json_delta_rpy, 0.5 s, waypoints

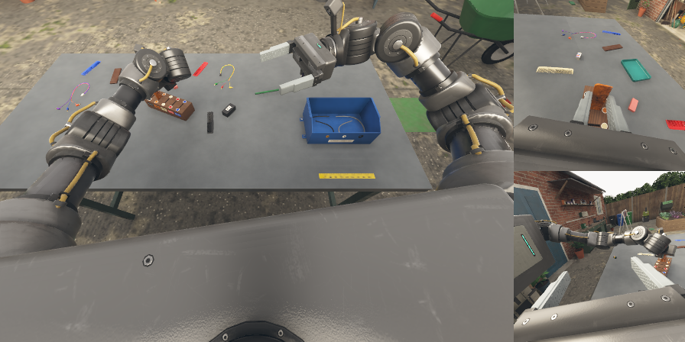R 481 -105 1171, -20 97 -10, 98 20 2, 110. L 763 297 979, 48 67 -57, 80 -59 -2, 26. Base. Camera 112 -9 1423, 44 -7 -90, -15 -99 0

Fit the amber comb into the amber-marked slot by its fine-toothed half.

{"right": {"position": {"x": -0.1, "y": 0.2, "z": 0.1}}, "left": {"position": {"x": 0.2, "y": -0.1, "z": -12.6}, "rotation": {"roll": -0.1, "pitch": 0.1, "yaw": -0.2}, "grip": 0.00}}
